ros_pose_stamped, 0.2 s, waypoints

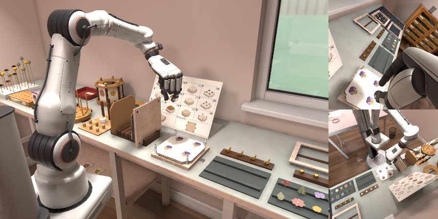R 567 -221 255, -1 1 -100, -32 -95 -1, 4, tips 22 47 176, 23 82 177, 8 62 105, -14 56 94, -30 56 84. Base. Camera -487 -512 664, 88 27 -39, 28 -96 -2
pose: {position: {x: 0.5673, y: -0.2207, z: 0.2553}, orientation: {x: -0.987, y: 0.163, z: 0.006, w: 0.006}}
gripper: {position: 0.0039}
thumb: {thumb_x: 0.0215, thumb_y: 0.0465, thumb_z: 0.1762}
index: {index_x: 0.0226, index_y: 0.0817, index_z: 0.1772}
middle: {middle_x: 0.0085, middle_y: 0.0618, middle_z: 0.1052}
ring: {ring_x: -0.0142, ring_y: 0.0565, ring_z: 0.0936}
little: {little_x: -0.0304, little_y: 0.0556, little_z: 0.0843}
base: {forward: 0.0000, left: 0.0000, turn_left: 0.000}

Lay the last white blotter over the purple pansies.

pose: {position: {x: 0.5673, y: -0.2208, z: 0.2553}, orientation: {x: -0.987, y: 0.160, z: 0.006, w: 0.004}}
gripper: {position: 0.0000}
thumb: {thumb_x: 0.0236, thumb_y: 0.0664, thumb_z: 0.1701}
index: {index_x: 0.0262, index_y: 0.0631, index_z: 0.1706}
middle: {middle_x: 0.0085, middle_y: 0.0617, middle_z: 0.1001}
ring: {ring_x: -0.0142, ring_y: 0.0565, ring_z: 0.0895}
little: {little_x: -0.0296, little_y: 0.0566, little_z: 0.0803}
base: {forward: 0.0149, left: 0.0543, turn_left: 0.000}
